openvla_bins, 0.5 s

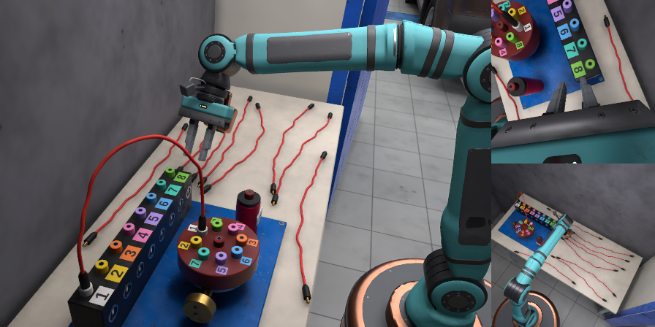R -113 -23 981, -27 96 9, -92 -28 29, 27. Base. Camera 704, 7 -82 -56

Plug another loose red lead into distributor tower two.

147 141 206 132 150 139 63 128 128 128
